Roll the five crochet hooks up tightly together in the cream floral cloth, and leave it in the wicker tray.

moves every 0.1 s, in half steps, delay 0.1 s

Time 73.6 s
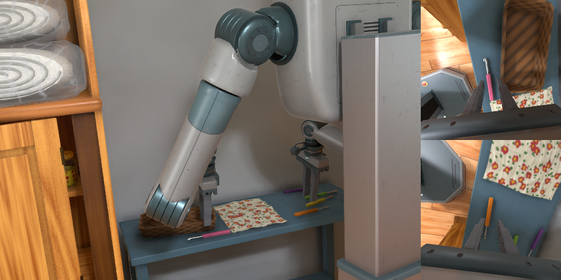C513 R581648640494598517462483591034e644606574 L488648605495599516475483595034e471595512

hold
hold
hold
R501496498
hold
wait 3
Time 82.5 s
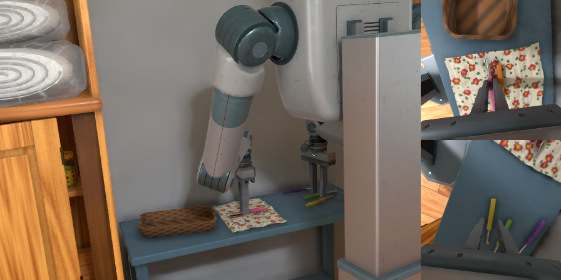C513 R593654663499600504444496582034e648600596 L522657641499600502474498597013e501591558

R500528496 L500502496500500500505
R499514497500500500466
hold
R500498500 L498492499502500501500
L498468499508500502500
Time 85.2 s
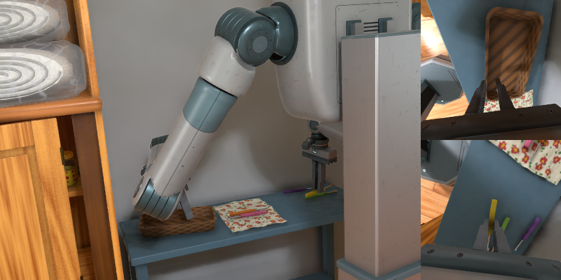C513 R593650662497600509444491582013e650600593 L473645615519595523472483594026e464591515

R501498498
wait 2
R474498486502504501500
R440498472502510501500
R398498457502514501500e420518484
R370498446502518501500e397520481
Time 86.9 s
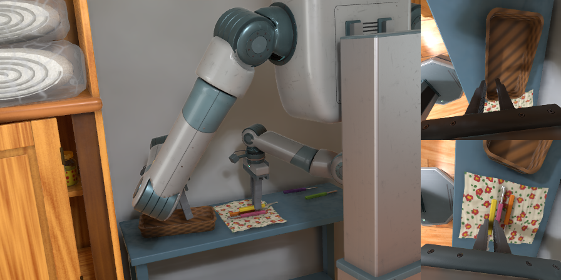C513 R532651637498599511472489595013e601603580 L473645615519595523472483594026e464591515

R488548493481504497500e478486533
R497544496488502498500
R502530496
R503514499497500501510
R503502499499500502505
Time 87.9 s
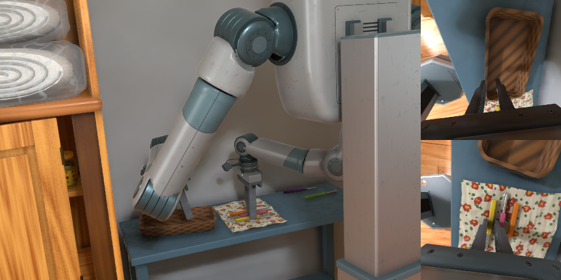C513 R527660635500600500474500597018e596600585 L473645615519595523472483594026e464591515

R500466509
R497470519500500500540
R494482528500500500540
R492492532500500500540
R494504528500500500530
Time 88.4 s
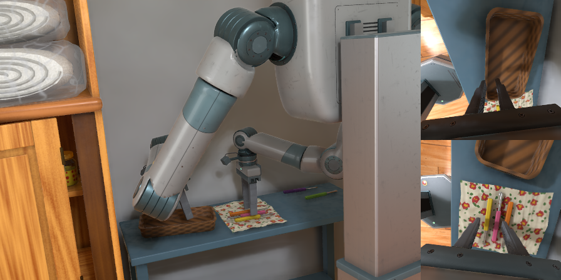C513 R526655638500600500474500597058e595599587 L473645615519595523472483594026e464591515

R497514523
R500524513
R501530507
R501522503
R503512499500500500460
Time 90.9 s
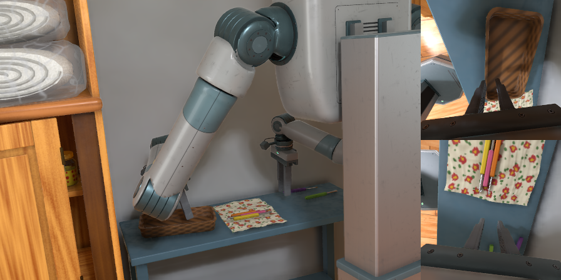C513 R564649662498600506468494595034e622601598 L473645615519595523472483594026e463591514

R648492575498494499500e595478542
R643492572498494499500
R625494562498494499500
R597494547498496499500
R562496529
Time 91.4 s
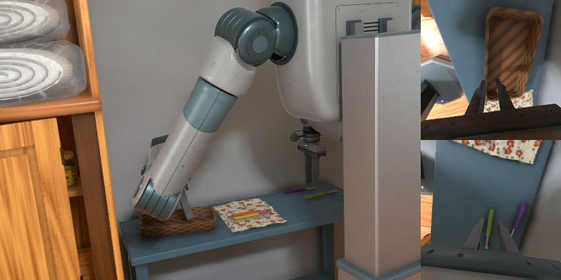C513 R592648677498600504464495593034e641597605 L473645615519595523472483594026e464591514

hold
hold
hold
hold
R501518498496502498497
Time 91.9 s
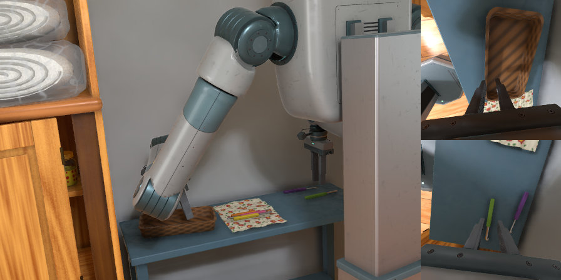C513 R598648680498600504464496593034e645595607 L473645615519595523472483594026e464591514

R504538497495502497500
R502552496495502497500
R502552496495502497500
R502546496
R501540498
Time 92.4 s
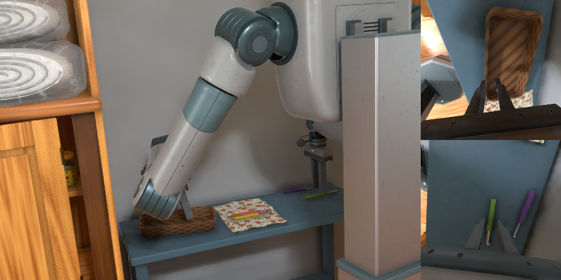C513 R598656679500600500465500594031e643596607 L473645615519595523472483594026e464591514

R501526498
R501514498502500501469
R501502498
hold
hold
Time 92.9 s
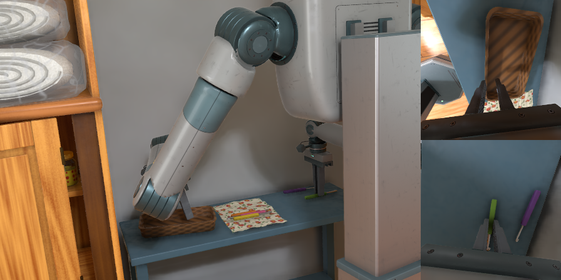C513 R598660679500600500465500594013e643596607 L473645615519595523472483594026e464591514

R501494498
R501480498
R501462498502500501500
R501446498504500502500e512494507
R501442498505500503500e515494506
R501454498
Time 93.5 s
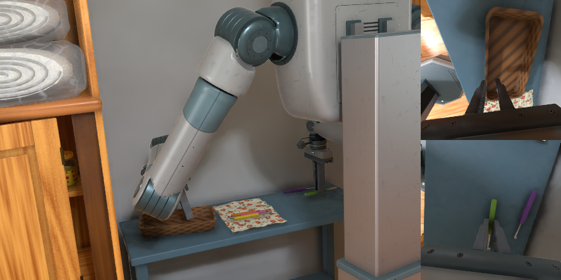C513 R598656679500600501465499594013e644596606 L473645615519595523472483594026e464591514

hold
hold
hold
hold
hold
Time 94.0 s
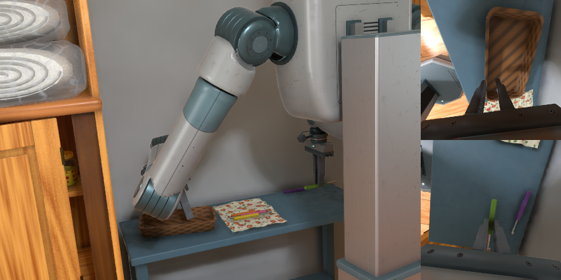C513 R598650679499600503465497594013e645595607 L473645615519595523472483594026e464590514

R470498484503502499500
R437496466
R393496445504504500500
R363494434504504502500
R345494424504506502500e401520470
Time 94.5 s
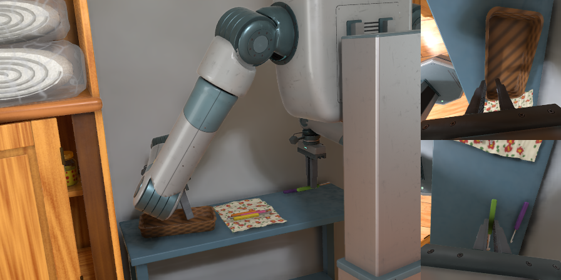C513 R587650674499600504467496594013e640597605 L474645615519595523472483595026e464591514

R340494421504506502500e394516468
R338494420504506502500e391510467
R338496420505506503500e387506465
R338494420505506503500e384500463
R340494421504506505500e384494463
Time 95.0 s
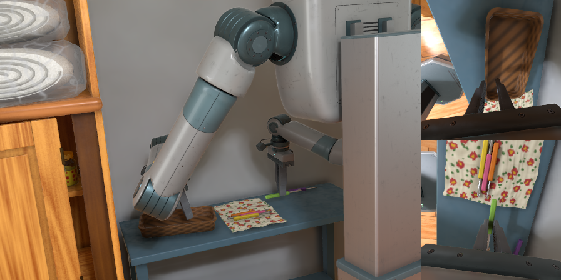C513 R555649659499600507471493595013e619601598 L473645615519595523472483594026e464591515

R349494426e389488466
R366500433501504503500e399484473
R402516450494502499500
R439530470484502496500
R472540485484502496500
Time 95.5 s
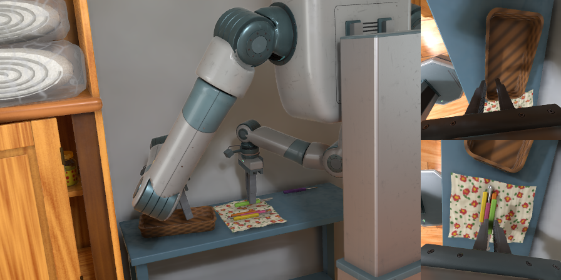C513 R527650645498600507474493596013e598599591 L473645615519595523472483594026e464591514

R490540493488502498500
R500528496
R504514497498500499510
R503502499500500500505
hold
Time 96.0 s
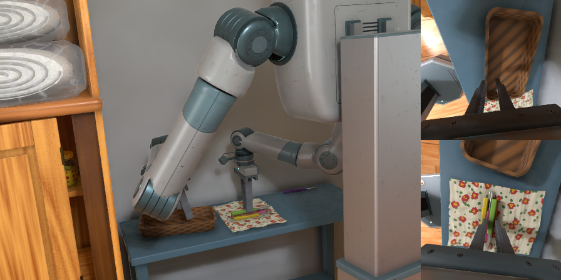C513 R525657644501600500474500597021e592596592 L473645615519595523472483594026e464591514

hold
R504494502502500501500
R511478506507500504500
R522460514515500506500
R549458540517500507500
R580466567515502506516e564512525
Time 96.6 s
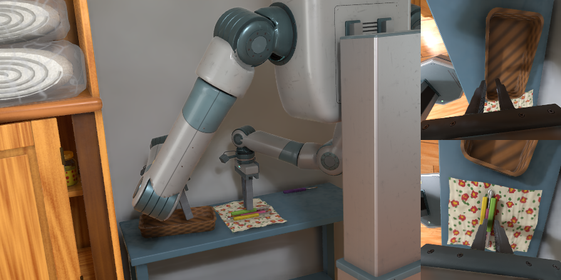C513 R526654645499600503474497597018e594597591 L473645615519595523472483594026e464591514

R608478594510504503500e578506544
R623486609508504502500e584500554
R633490616506504501500e587496558
R634492619508504502500e588492556
R635492620507506504500e585486557
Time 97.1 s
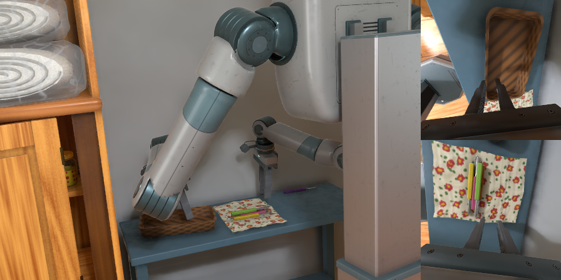C513 R546649663497599511476488596034e610599598 L473645615519595523472483594026e464591515

R635490620507506504500e582482555
R637490621507506504500e579476556
R633490616e573474555
R616492601506504501500e560474548
R594494580
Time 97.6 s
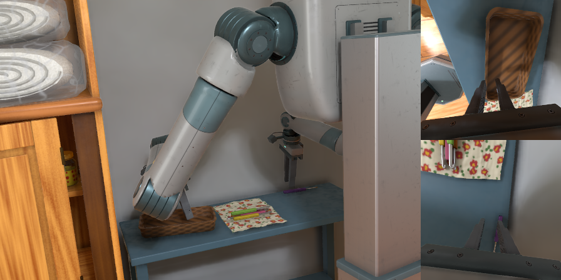C513 R573648688495599516480483597034e627596609 L473645615519595523472483594026e464590514

R558496549504502500500
R530496525
hold
hold
hold
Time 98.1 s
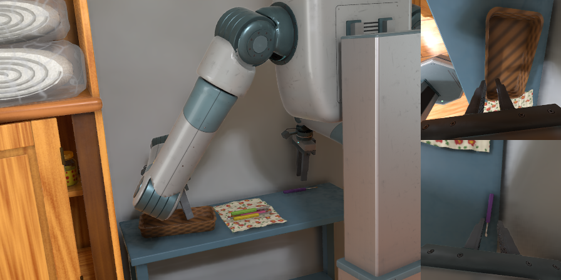C513 R585648698494598518482481596034e633593614 L473645615519595523472483594026e464591514

R501518498500502500500
R500538500
R499550497
R498550499
R499544497
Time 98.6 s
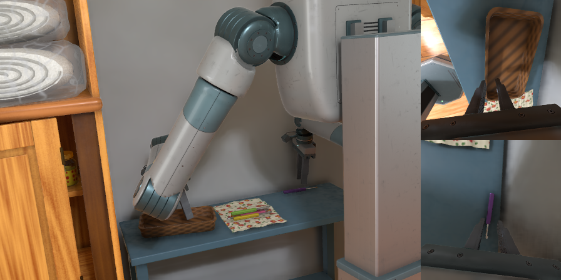C513 R585652698495598518482482597034e632593613 L473645615519595523472483594026e464591514

R501538498
R501526498
R501512498502500501466
hold
R501496498
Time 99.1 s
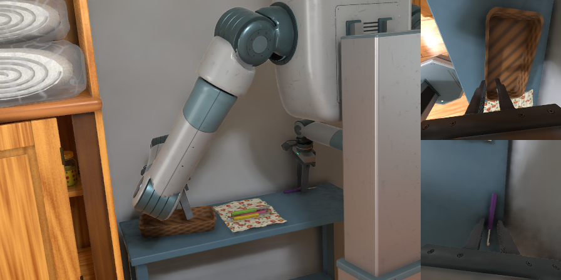C513 R584660698495598518482481597034e631594612 L473645615519595523472483594026e464591514

hold
R503494499
R501480498
R501464498
R501448498
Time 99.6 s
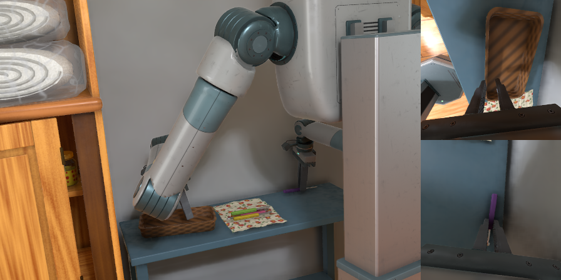C513 R584659698494598519482481597013e631594612 L473645615519595523472483594026e464591514

R501444498
R501456498e506492514
hold
hold
R501496498
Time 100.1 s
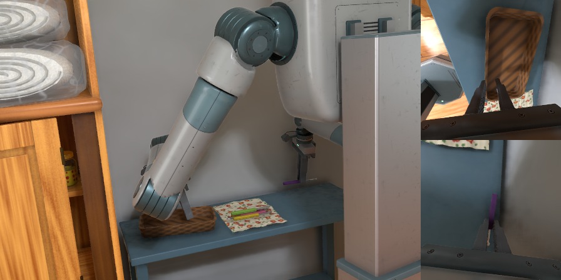C513 R585650698495598519482481597013e633593613 L473645615519595523472483594026e464591514

hold
hold
R479498475502500501500
R456496451505498503500
R424496417510498503500
R404496394514496503500
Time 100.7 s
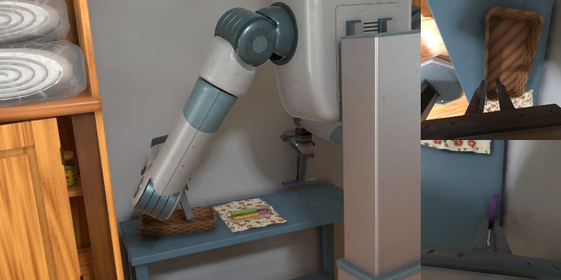C513 R582650696494598519482480596013e632594611 L473645615519595523472483595026e463591514

R391496381516496504500e464540410
R385494375516494504500e460536409
R384494374516494504500e457532411
R384494374516494504500e452528411
R384496374516496504500e449524409
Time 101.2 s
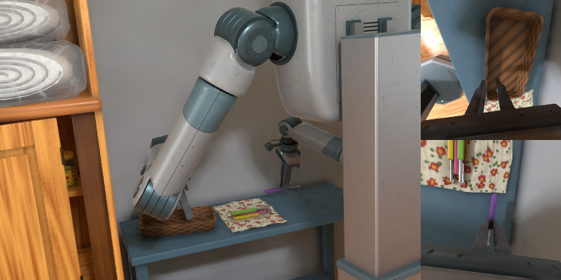C513 R561649673491595529480469593013e625603593 L473645615519595523472483594026e464590514

R384496374516496504500e446518410
R387494376516496504500e447512413
R394496384515494506500e450508419
R417512408512496504500e462504435
R445528437507496504500e476502456
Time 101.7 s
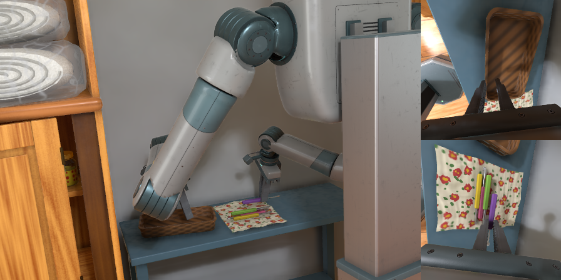C513 R537649648488591540478458588013e615606575 L473645615519595523472483594026e463591515

R471538466505498503500e491502475
R488538484
R498528495
R501514498500500500510
R503504499500500500509
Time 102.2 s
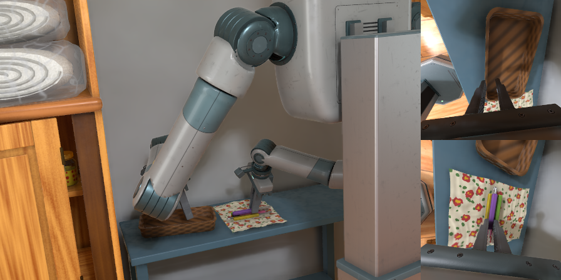C513 R530655640486589543477455586013e612607569 L473645615519595523472483594026e464591515

R503498499 L505498498
L528500499
R503494499 L559500500
R507480495497500501500 L598502498
R516466486489500503500 L628502498
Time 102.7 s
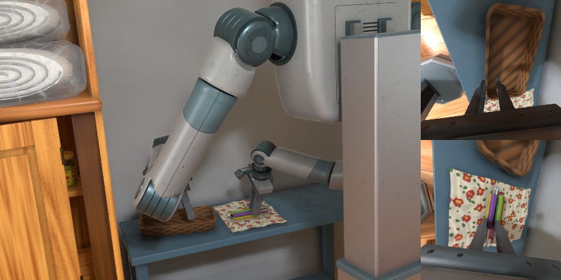C513 R530656640486589543477455586022e612607569 L476645615519595523472483594026e465592515

R536466467478498507500 L647502497502500501500
R554476450465496511504e540506497 L653504498
R570490433454492514500e556506493 L646506499501500498500
R576498425448492517500e561506492 L628512498496502498500
R569500430451492515500 L594522498491502495500
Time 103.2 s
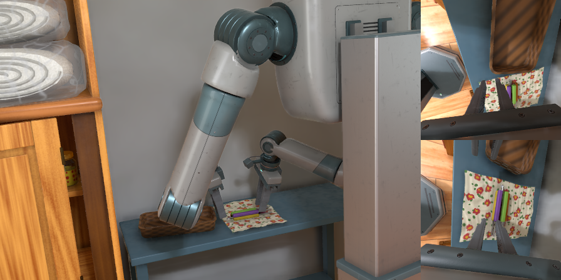C513 R537651633481594528478468592026e618608567 L504646615519595524472482594026e479599516

R555500443461494513500 L560530498487502495500
R534498466476496507500 L530526498
R517500482
hold
hold
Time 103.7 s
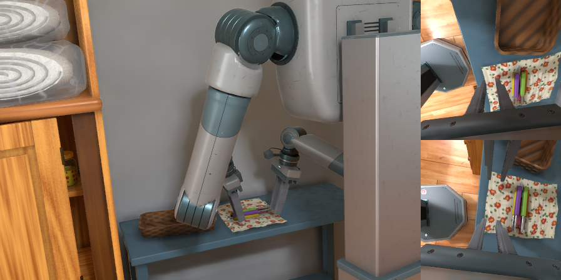C513 R547651623472596504476489596026e626608565 L517651615522596518473488595026e487601520

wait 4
L502498501
R503500499
hold
hold
hold
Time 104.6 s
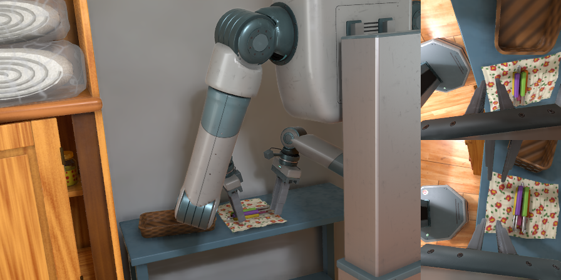C513 R547651623472596503475490596026e626608565 L517651615522596518473489596026e487601520

hold
R498514499494500499500 L504516500492502498500
R495530497487498495500 L507530499484502496500
R494540499484498496500 L509542500482502495500
R495542497487498495500 L508540502485502494500e503494533
R498536499 L507538499490502497500
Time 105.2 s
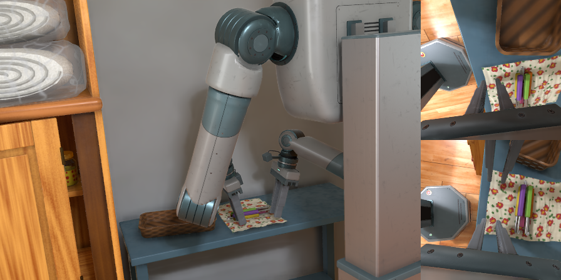C513 R546655623474597497475496597026e624608567 L517655615524597511474495596026e488601524

R499530497496500498500 L504530497
R502518496 L502520496
R502510496500500500496 L499510497500500500496
hold
R501504498500500500496 L501504498500500500496
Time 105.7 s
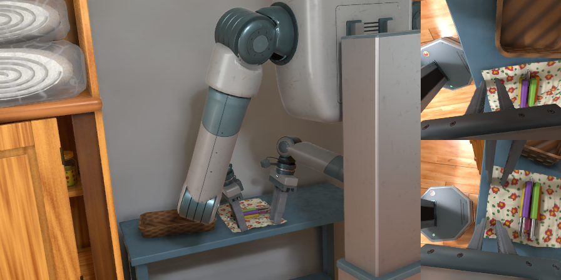C513 R546661623475597494474500597024e623608568 L518661615525597507474500597022e488600526

R501504498498500499496
R501504498498500499496 L501504498500500500496
R501504498500500500496
R501504498500500500496 L501504498500500500496
R502504496500500500496
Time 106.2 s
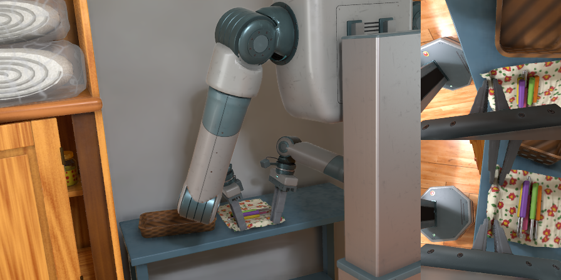C513 R546661623475597493474500597015e622608568 L518661615525597507474499597014e488600526

R504504497500500500497 L500506496500500500497
R504504497500500500497
L500504496498500499497
R503504499500500500497
hold
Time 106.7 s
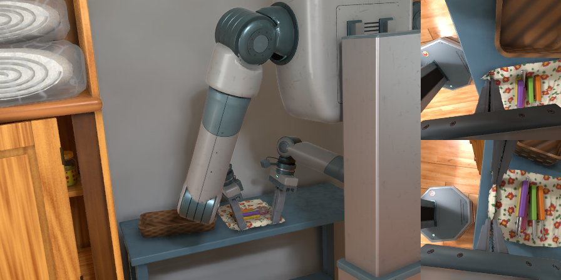C513 R546661623475597494474500597006e622608568 L518661615525596507475499597002e488601526

hold
hold
L501506498499498502506
R504504497500500500506
hold
L499506497500500500500
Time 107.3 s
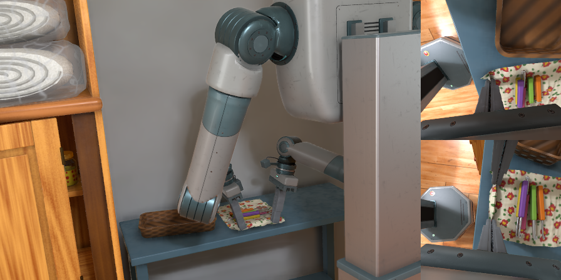C513 R546661623475597494474500597002e623608568 L518661615525597507474500597002e488600527

hold
hold
hold
hold
R501502498498500499511
hold
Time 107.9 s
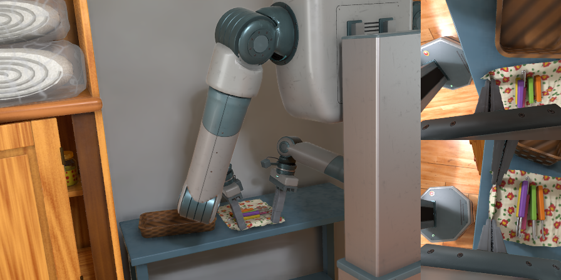C513 R546661623475597494474499597002e623608568 L518661615526596507474500597002e488600527

hold
R503498499
R507480499
R512460502503500499500e510500507
R512444504510500503500
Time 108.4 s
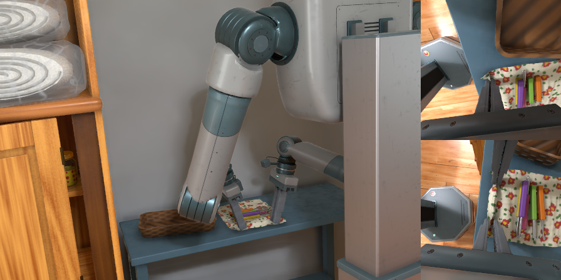C513 R546661623475597493474500597013e622608568 L518661615526596507474500597002e488601527

R508442506518500505500
R497456523518498500500
R483470545515496492500
R467484578509490482500
R455494605504486475500e420470625
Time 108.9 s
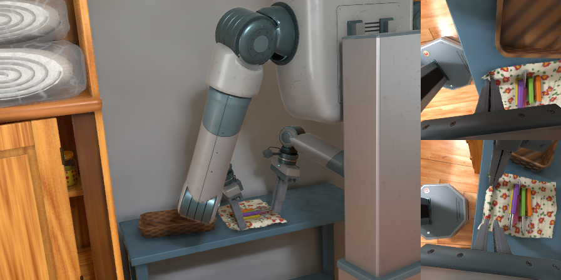C513 R547651626475597502474491596013e624608569 L518661615525596507474500597002e488601527

R448500622501482469500e403454648
R448500627497482467500e397440649
R457498611497484471500
R467496587498488478500
R482496551 L502506496
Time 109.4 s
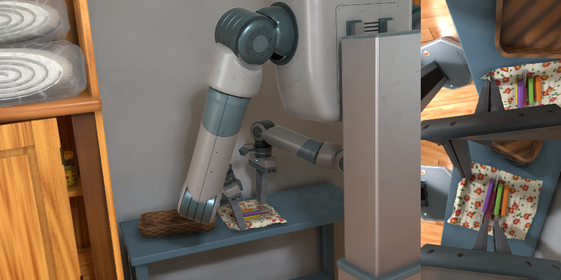C513 R537651649494600500462497592013e605599596 L518661615526596507474500597002e488600527

R491496525501496494500
hold
hold
hold
hold
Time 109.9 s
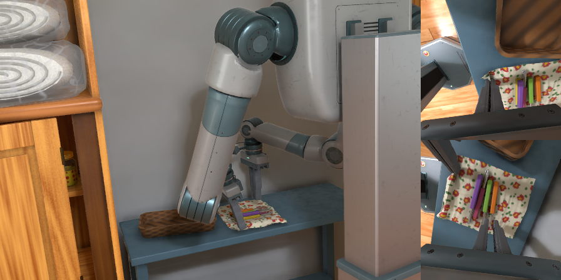C513 R534650656500600500458500591013e600595603 L518661615525597507474500597002e488601526

R501518498
R502536501
R502544501
R502540501
R500534500
R501530498
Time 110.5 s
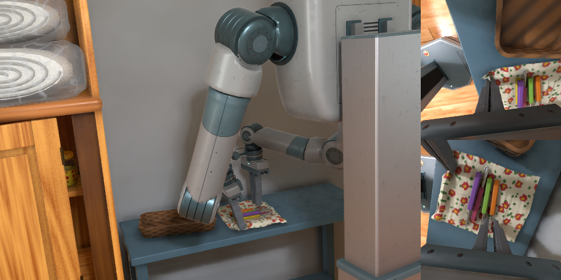C513 R534656656500600500458500591013e600595602 L518661615525597507474500597002e488601526

hold
R501510498500500500487
R500500500
hold
hold
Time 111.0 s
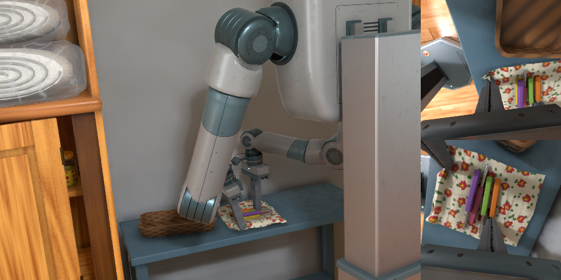C513 R534661656500600500458500591003e600595601 L518661615525597507474500597002e488601526

R501496498
R504498493500504500500
R504498488500508500500
R506498485500512500500
R505498482500512500500
R506498480500514500500
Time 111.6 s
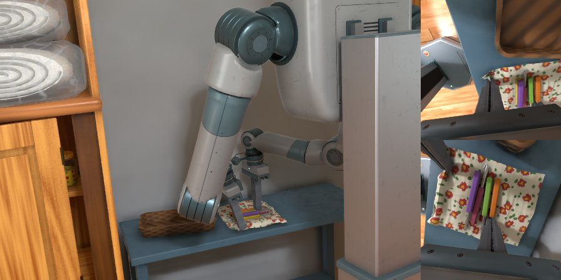C513 R535660655500600500462500592002e600596600 L518661615525597507474500597002e488601526

R506500480500514500500
R506498480500514500500
R507496483500512500500
R505484491e504502497
R502472496e501498507
